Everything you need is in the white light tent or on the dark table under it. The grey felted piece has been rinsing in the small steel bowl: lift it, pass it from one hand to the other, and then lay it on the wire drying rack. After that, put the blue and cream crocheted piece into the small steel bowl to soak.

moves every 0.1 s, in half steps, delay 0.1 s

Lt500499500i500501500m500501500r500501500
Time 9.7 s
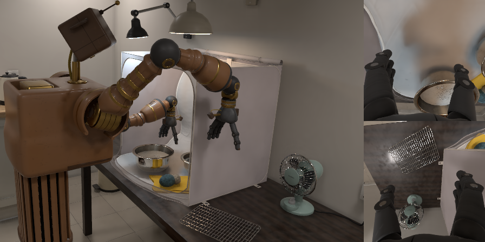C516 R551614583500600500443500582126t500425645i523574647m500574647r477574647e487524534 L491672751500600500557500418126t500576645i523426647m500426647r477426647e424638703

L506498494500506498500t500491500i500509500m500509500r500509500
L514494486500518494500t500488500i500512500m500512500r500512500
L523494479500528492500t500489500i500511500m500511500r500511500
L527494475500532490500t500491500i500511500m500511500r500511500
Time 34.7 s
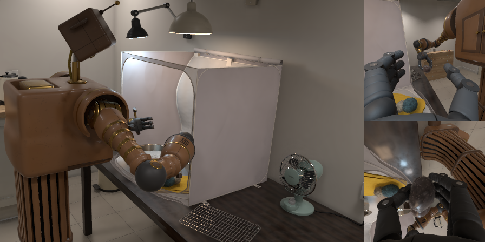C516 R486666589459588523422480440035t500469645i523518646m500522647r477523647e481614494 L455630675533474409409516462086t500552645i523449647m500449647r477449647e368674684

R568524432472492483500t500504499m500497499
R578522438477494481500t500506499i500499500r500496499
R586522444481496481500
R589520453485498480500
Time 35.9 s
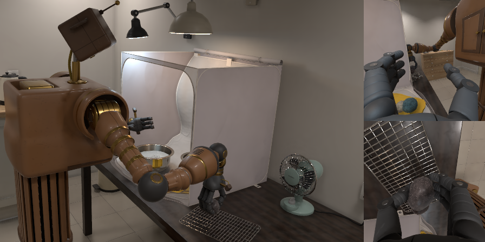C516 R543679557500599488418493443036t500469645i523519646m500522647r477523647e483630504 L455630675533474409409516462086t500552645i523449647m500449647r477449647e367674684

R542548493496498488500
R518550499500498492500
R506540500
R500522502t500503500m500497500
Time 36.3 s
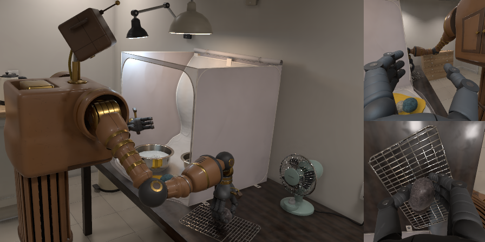C516 R554688554509599486418499442034t500470645i523518646m500522647r477523647e481640511 L455630675533474409409516462086t500552645i523449647m500449647r477449647e367674684

Ri500501500m500498500
Rt500502500r500497499
hold
Ri500501500
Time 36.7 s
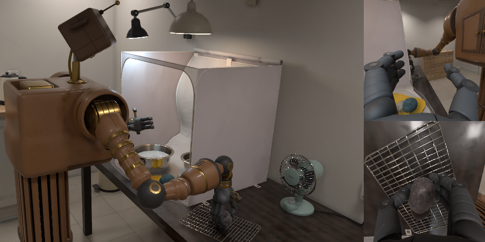C516 R554690555510599486418500442036t500469645i523518646m500522647r477523647e481641511 L455630675533474409409516462086t500552645i523449647m500449647r477449647e367674684

Rt500498500i500507501m500504500r500503500
Rt500488500i500521501m500517500r500516500
Rt500481500i500528501m500524500r500524500
Rt500481499i500524499m500523499r500524499
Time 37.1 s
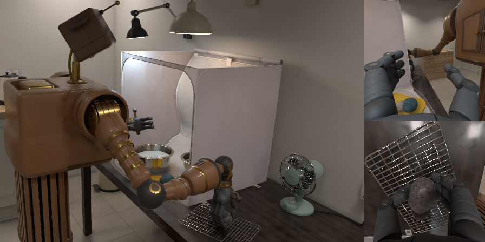C516 R554690555510599486418500442052t500463646i523531648m500532647r477533647e481640511 L455630675533474409409516462086t500552645i523449647m500449647r477449647e367674684

Rt500487499i500515499r500515499
hold
Rt500498500r500502500
R500500500t500499500
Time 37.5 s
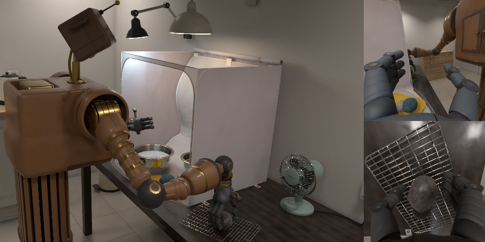C516 R554690555510599486418500442084t500448645i523549647m500550647r477551647e481640511 L455630675533474409409516462086t500552645i523449647m500449647r477449647e367674684

hold
hold
hold
hold
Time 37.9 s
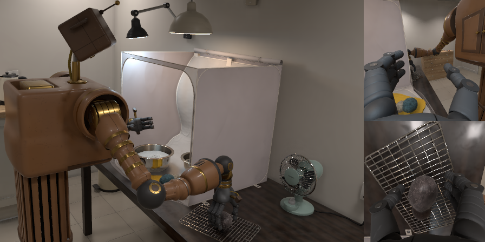C516 R554690555510599486418500442085t500448645i523550647m500550646r477552647e481641511 L455630675533474409409516462086t500552645i523449647m500449647r477449647e368674684

hold
hold
hold
hold
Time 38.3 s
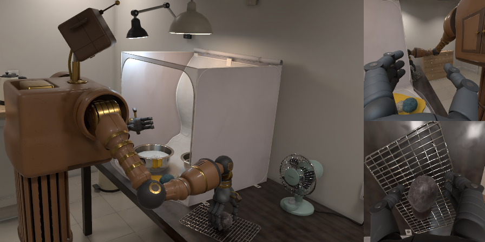C516 R554690555510599486418500442086t500447645i523550647m500550646r477552647e481641511 L455630675533474409409516462086t500552645i523449647m500449647r477449647e368674684

hold
R500496500 L500496500
R500486500e500488500 L500488500e498488502
R500472500e500474500 L498474500e498472500
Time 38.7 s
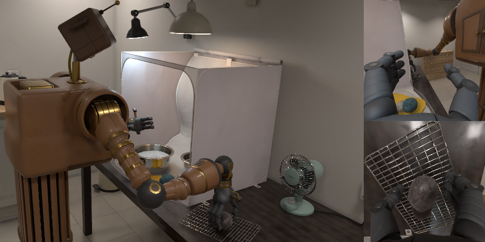C516 R554690555510599486418500442086t500447645i523550647m500550646r477552647e481640511 L455630675533474409409516462086t500552645i523449647m500449647r477449647e368674684

R500460498e500462500 L498460500e498460502
R498450500e502454498 L498448500e500458504
R498450500e502454498 L500450500e502458504
R500456500e500458500 L500458500e500460500
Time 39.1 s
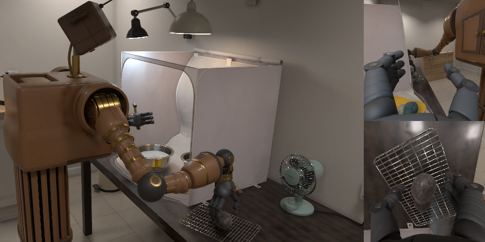C516 R554682555510599486418500442086t500447645i523550647m500550646r477552647e481633511 L455622675533474409409516462086t500552645i523449647m500449647r477449647e368667685

R500458500e500460500 L500458500e500460500
R500458500e500460500 L500458500e500460500
R498460500e498462500 L500460500e498460500
R498462500e498462500 L498462500e498460500
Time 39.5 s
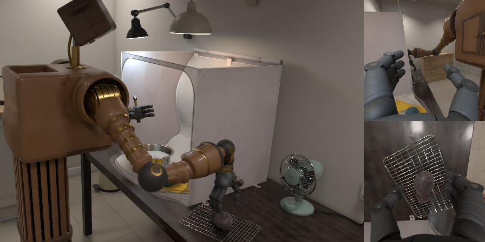C516 R554671555510599486418500442086t500447645i523550647m500550646r477552647e481621510 L455611675533474409409516462086t500552645i523449647m500449647r477449647e368656685

R500462500e498462502 L498462500e498460498
R500460500e500460502 L500460500e498458500
R500462500e498462502 L500462498e498458498
R500474500e496470504 L500474498e498464496
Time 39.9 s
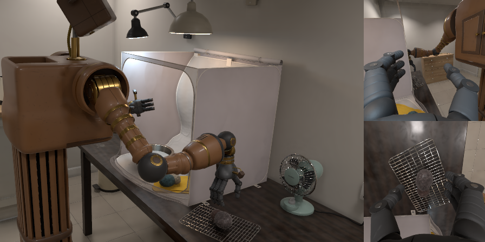C516 R554664555510599486418500442086t500447645i523550647m500550646r477552647e481615511 L455604675533474409409516462086t500552645i523449647m500449647r477449647e368649685

L500490500
hold
L500498500
hold
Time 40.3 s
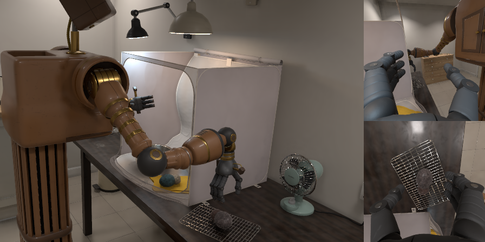C516 R554661555510599486418500442086t500447645i523550647m500550646r477552647e481611511 L455601675533474409409516462086t500552645i523449647m500449647r477449647e367644684

hold
R470502505498492498500
R442508512498484496500
R419512520498478496500
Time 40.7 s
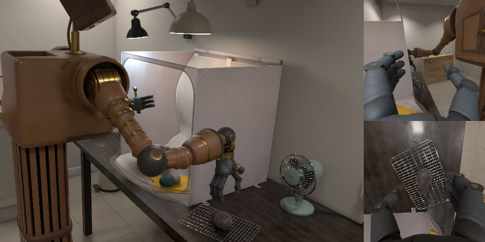C516 R552661555511598486420500440086t500447645i523550647m500550646r477552647e480610510 L455600675533474409409516462086t500552645i523449647m500449647r477449647e367644684

R405516523498474498500
R399520527500472502500
R399522531502472504500
R403524537504470506500
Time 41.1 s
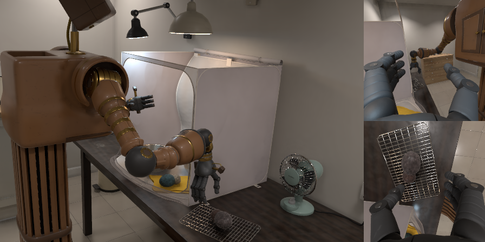C516 R530665561515598487434501425086t500447645i523550647m500550646r477552647e469606498 L454600674533474409409516462086t500552645i523449647m500449647r477449647e367644684

R403524541506468506500
R405520545508468506500
R405518549510468506500
R410514555512468504500
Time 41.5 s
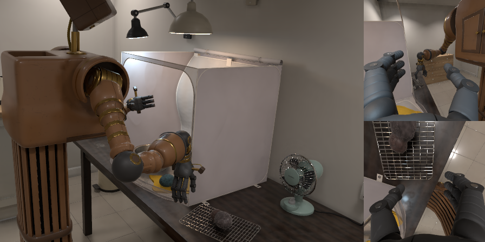C516 R509670570514599495454502411086t500447645i523550647m500551646r477552647e456615499 L455600675533474409409516462086t500552645i523449647m500449647r477449647e367644684

R416510562516468502500
R424504570520468503500
R430498576520468501500
R440492580522470499500
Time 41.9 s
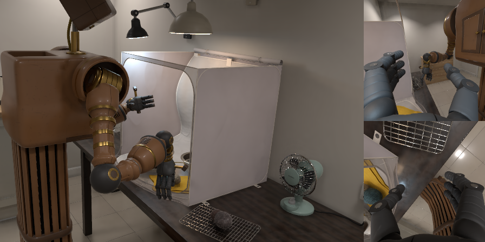C516 R493672583511599509474512404086t500447645i523550647m500551646r477552647e441626506 L455600675533474409409516462086t500552645i523449647m500449647r477449647e367644684

R450488585524470499500
R463488591524470499500
R475490595522470499500
R489494600520470501500
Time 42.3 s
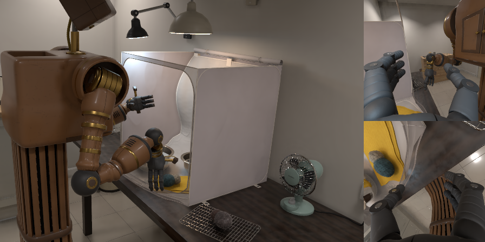C516 R482670602508596528497529404086t500447645i523550647m500551646r477552647e420639526 L455600675533474409409516462086t500552645i523449647m500449647r477449647e367644684

R501498604520470503500
R515504606516468506500
R527510603510468508500
R539514591504470512500
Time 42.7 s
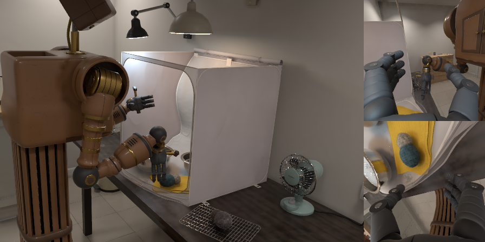C516 R481670625498591542518542411086t500447645i523550647m500551646r477552647e416646554 L455600675533474409409516462086t500552645i523449647m500449647r477449647e367644684

R548514579498472516500i500501500
R546510557496478516500
R541506535494486512500
R524502515496494506500
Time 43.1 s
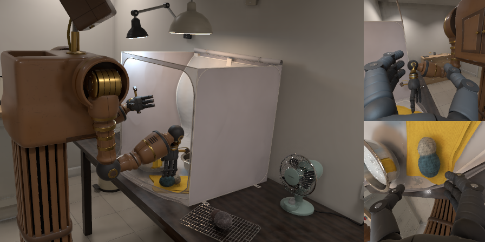C516 R491673643478590539532544416086t500448645i523551647m500551646r477552647e438647576 L455600675533474409409516462086t500552645i523449647m500449647r477449647e367644684

R506498504
hold
hold
hold
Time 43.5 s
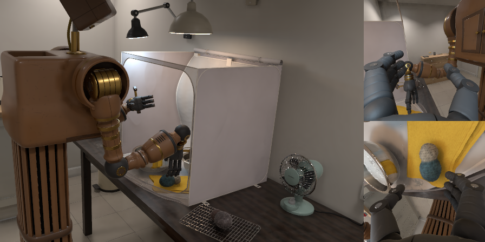C516 R493673644476590537532544416086t500447645i523551647m500551646r477552647e439646577 L455600675533474409409516462086t500552645i523449647m500449647r477449647e368644684

R500500500
R500510502
R502528504
R504540506500498500500
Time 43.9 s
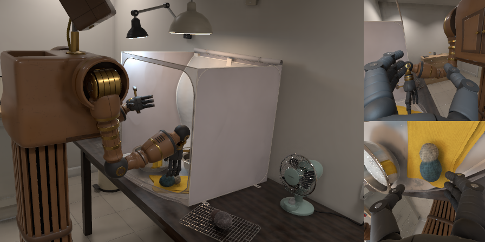C516 R493674645476590538532544416086t500447645i523551647m500551646r477552647e439646577 L455600675533474409409516462086t500552645i523449647m500449647r477449647e367644684

R504546508
R502548510
R502546508
R502542508
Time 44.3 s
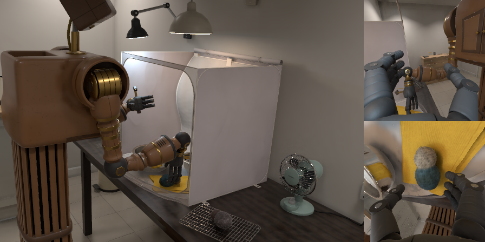C516 R494684647476590537533544416086t500447645i523551647m500551646r477552647e439646577 L455600675533474409409516462086t500552645i523449647m500449647r477449647e368644684

R502536506
R500522504
R500508502
hold
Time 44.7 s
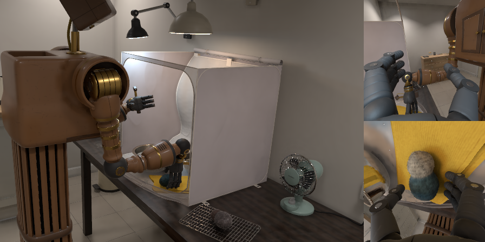C516 R494691648476590537533544416086t500447645i523551647m500551646r477552647e438646577 L455600675533474409409516462086t500552645i523449647m500449647r477449647e368644684

hold
hold
hold
Rt500508500i500493500m500491500r500492500
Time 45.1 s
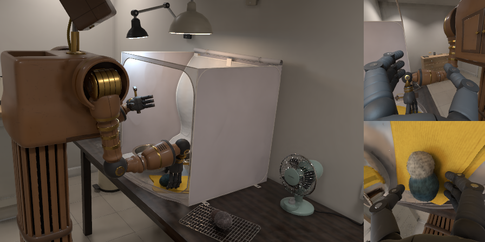C516 R494692648476590537533544416086t500447645i523551647m500551646r477552647e438646577 L455600675533474409409516462086t500552645i523449647m500449647r477449647e367644684

Rt500512500i500489500m500487500r500489500
Ri500489500m500488500r500489500
Rt500507500i500488500m500488500r500489500
Rt500505500i500488500m500488500r500488500
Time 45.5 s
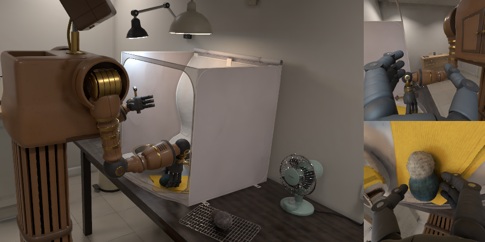C516 R494692648476590537533544416066t500456645i523542647m500540646r477542647e438646577 L455600675533474409409516462086t500552645i523449647m500449647r477449647e367644684

Rt500505500i500489500m500495500r500488500
Rt500511500i500495500m500495500r500495500
Rt500501500m500499500r500499500
Rt500506499i500497499m500495499r500496499
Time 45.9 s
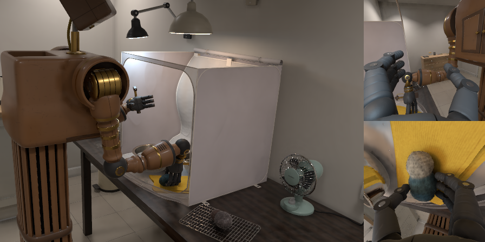C516 R494692648476590537533544416053t500462645i523530647m500533647r477531647e438646577 L455600675533474409409516462086t500552645i523449647m500449647r477449647e367644684

Rt500511498i500493499m500491499r500492499
Rt500515497i500492498m500490498r500491498
Ri500493498m500491498r500492498
Rt500513498i500493499m500491499r500492499
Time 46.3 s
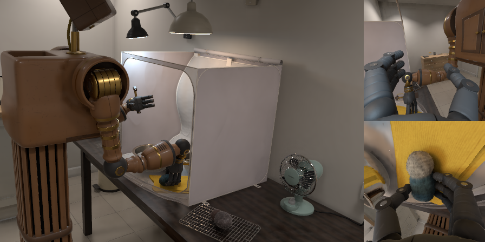C516 R494692648476590537533544416043t500467644i523525646m500528646r477527646e438646577 L455600675533474409409516462086t500552645i523449647m500449647r477449647e367644684

Rt500511498m500491499
Rr500493499
Rt500506499m500494499
Rt500504500i500497500m500495500r500496500 L498498498
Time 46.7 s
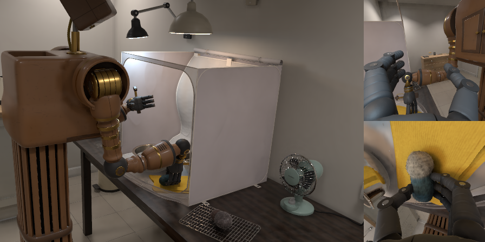C516 R494692648476590537533544416036t500471644i523521646m500524646r477524646e438646577 L455600675533474409409516462086t500552645i523449647m500449647r477449647e367644684

Rt500502500i500498500m500496500r500497500
R500500502t500502500i500499500m500497500 L500500502
R502500504
Rt500502499r500498499
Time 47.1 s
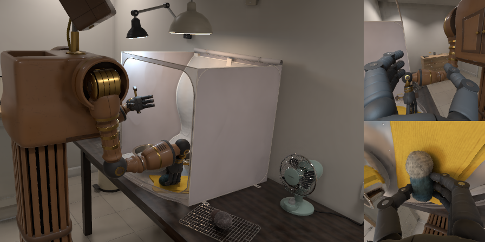C516 R494692648476590537533544416039t500469645i523521646m500525647r477524647e438646577 L455600674533474409409516462086t500552645i523449647m500449647r477449647e367644684

hold
hold
Rt500503500r500498500
R500496498i500500501m500497499
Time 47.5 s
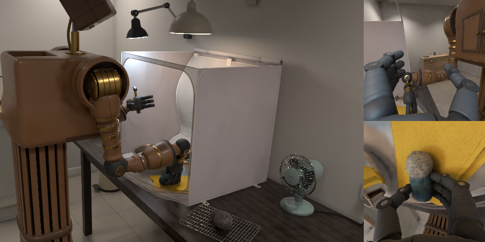C516 R494692649476590537533544416041t500467645i523521646m500525647r477524647e438646578 L455600675533474409409516462086t500552645i523449647m500449647r477449647e367644684

R500482500
R502464502 L500500500
R504456504i500499499
R506456504
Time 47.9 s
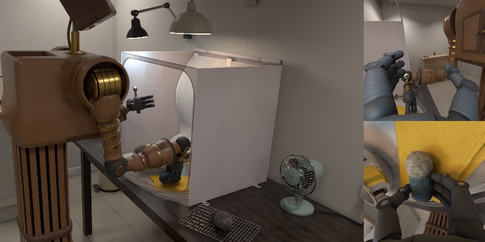C516 R495686649476590537533544416042t500466645i523522647m500525647r477524647e439646579 L455600675533474409409516462086t500552645i523449647m500449647r477449647e367644684

R504458504
R504462502
R502476500
hold
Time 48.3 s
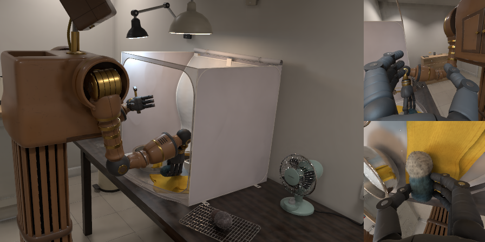C516 R496679650476590537533544416042t500466646i523522646m500525647r477524647e441645580 L455600675533474409409516462086t500552645i523449647m500449647r477449647e367644684

hold
hold
hold
hold
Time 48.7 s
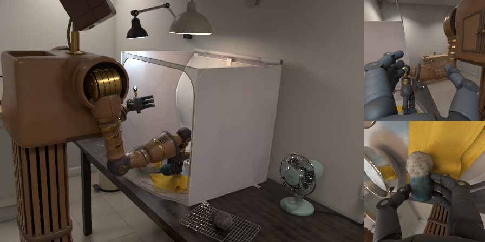C516 R496678650476590537533544416042t500466646i523522646m500525647r477524647e441645581 L455600675533474409409516462086t500552645i523449647m500449647r477449647e367644684

R498500498
hold
hold
hold
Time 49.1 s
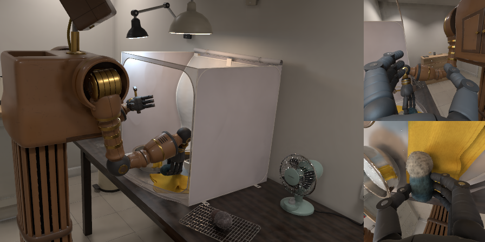C516 R496678649476590537533544416041t500466646i523522646m500525647r477524647e441645580 L455600675533474409409516462086t500552645i523449647m500449647r477449647e367644684

R498502500502510502500t500507499i500498500m500496499r500496499
R496508500504520504500t500510498i500496500m500494499r500495499
R496510502506526506500t500513497i500495499m500493498r500493498
R498510506506530510500t500511498r500494499
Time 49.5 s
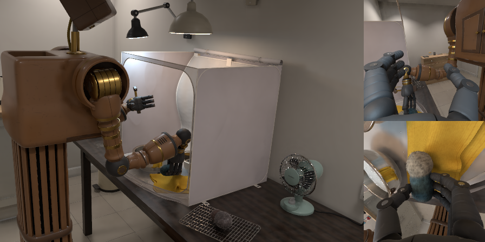C516 R495679650478588541524546414038t500468645i523521647m500524647r477523647e439646578 L455600675533474409409516462086t500552645i523449647m500449647r477449647e367644684

R500510512502534514500t500507498i500498499m500495499r500496499 L498498498
R504510516500534516500t500504499
R511510518497532520500i500499500m500497500r500498500 L502500500
R515508520495530522500t500503500i500499500 L502500500
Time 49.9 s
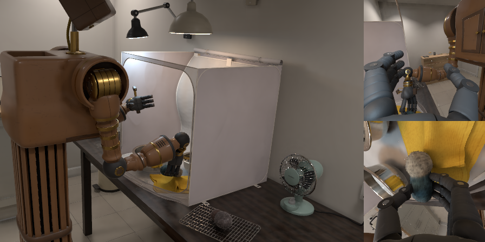C516 R495681652479586547500548412036t500470645i523520646m500523647r477522647e438646577 L454600675533474409409516462086t500552645i523449647m500449647r477449647e367644684

R517504523493530522500t500502500
R515502524491528524500i500499500m500497499r500498499
R517498527489526524500
R521494529489526524500t500503499
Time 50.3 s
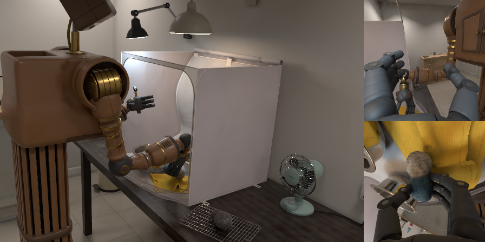C516 R499683658474584547470539413038t500468645i523520647m500524647r477523647e446644582 L455600675533474409409516462086t500552645i523449647m500449647r477449647e368644684

R523490529487526524500
R523488527485526524500
R521484527485526522500i500499500
R523480527485528520500
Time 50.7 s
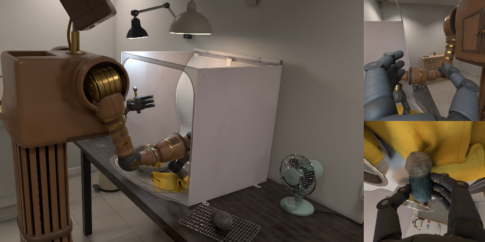C516 R504681664468584544447523418039t500467645i523520647m500524647r477523647e455640589 L455600675533474409409516462086t500552645i523449647m500449647r477449647e367644684

R523476527483528520500t500505499
R523474525483528520500
R523474523485530518500
R523474523486530516500
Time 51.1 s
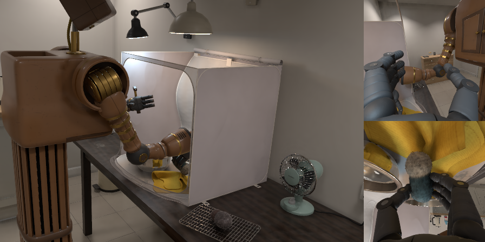C516 R509676669465584541431506428039t500467645i523521647m500524647r477523647e461637594 L455600675533474409409516462086t500552645i523449647m500449647r477449647e367644684

R523472521486530516500
R523472521486532514500
R521474519486534512500
R521476519488534512500
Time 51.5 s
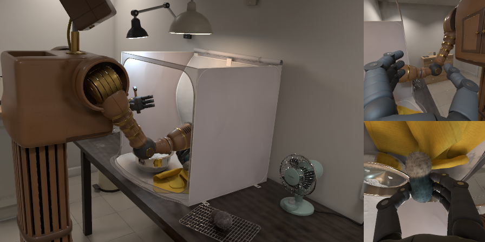C516 R515670674465585540414488450039t500467645i523521647m500524647r477523647e467631600 L455600675533474409409516462086t500552645i523449647m500449647r477449647e367644684

R521478519488534510500
R522480517490534510500
R522482517492534508500
R522486515492536508500
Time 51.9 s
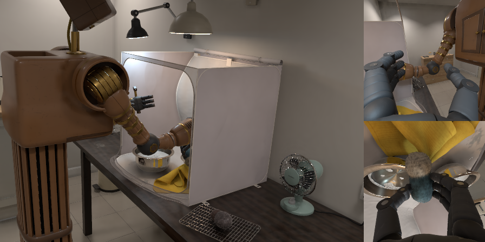C516 R519666678468585541406479472039t500467645i523521647m500524647r477523647e470629602 L455600675533474409409516462086t500552645i523449647m500449647r477449647e367644684

R522488515494536508500
R522490515494536508500
R524494515494538508500
R522496513494538508500
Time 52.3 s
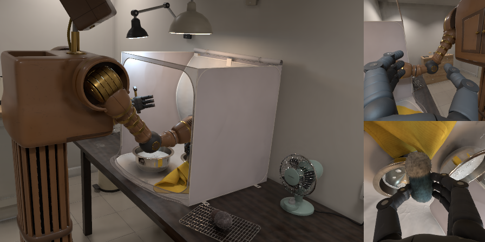C516 R524664681474586544404472499039t500467645i523521647m500524647r477523647e472627604 L455600675533474409409516462086t500552645i523449647m500449647r477449647e368644684

R522500513494536508500
R522504517496532508500
R518506517496528508500
R514506512496522506500
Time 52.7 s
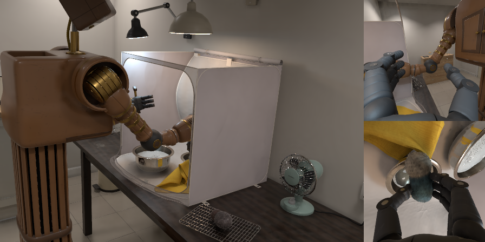C516 R529664684481587546410466526039t500467645i523521647m500524647r477523647e473625605 L455600675533474409409516462086t500552645i523449647m500449647r477449647e367644684

R508502504498512502500
R502498500500504500500
hold
R500500498
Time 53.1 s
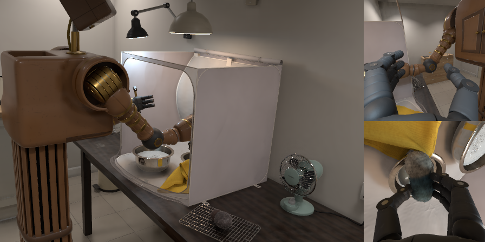C516 R531665686483587546414464536039t500467645i523521647m500524647r477523647e474624606 L455600675533474409409516462086t500552645i523449647m500449647r477449647e367644684

hold
hold
hold
hold
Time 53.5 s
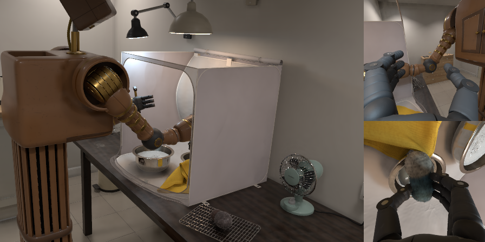C516 R531665686483587546414464536039t500467645i523521647m500524647r477523647e474624606 L455600675533474409409516462086t500552645i523449647m500449647r477449647e367644684

hold
R498512506
R496524514
R494530516
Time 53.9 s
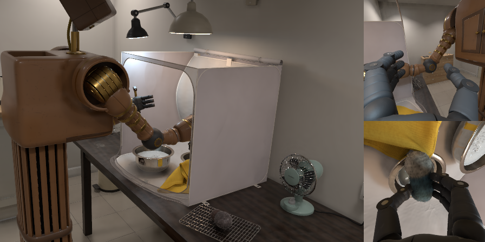C516 R531667687483587546414464536039t500467645i523521647m500524647r477523647e474623607 L455600675533474409409516462086t500552645i523449647m500449647r477449647e367644684

R492530514
R490534508
R488534504
R492534508
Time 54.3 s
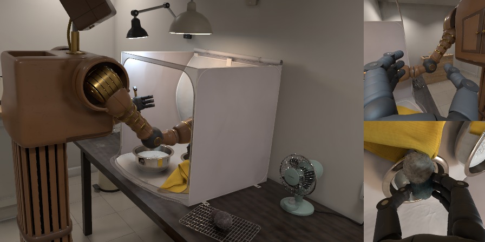C516 R529674689483587546414464536039t500468645i523521647m500524647r477522647e472624608 L455600675533474409409516462086t500552645i523449647m500449647r477449647e367644684

R498530514
R503526520t500503500
R507522524i500498499
R511518528t500502500
